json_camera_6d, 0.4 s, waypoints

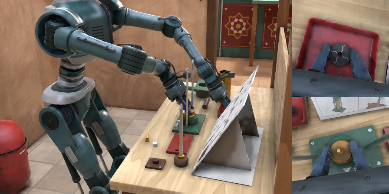R 181 51 1522, 57 81 13, -30 36 -88, 39. L 380 55 1631, 58 81 12, -31 36 -88, 41. Base. Camera 681, -3 -93 -37
{"right": {"position": [0.181, 0.051, 1.522], "rotation": [0.762, -0.462, -0.453, -0.305, 0.361, -0.881], "gripper": 0.039}, "left": {"position": [0.380, 0.055, 1.631], "rotation": [0.754, -0.468, -0.462, -0.314, 0.360, -0.878], "gripper": 0.041}, "base": [0.000, 0.000, 0.000]}

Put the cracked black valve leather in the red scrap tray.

{"right": {"position": [0.181, 0.052, 1.523], "rotation": [0.763, -0.461, -0.453, -0.305, 0.361, -0.881], "gripper": 0.058}, "left": {"position": [0.380, 0.055, 1.631], "rotation": [0.754, -0.468, -0.462, -0.314, 0.360, -0.878], "gripper": 0.058}, "base": [0.000, 0.000, 0.000]}
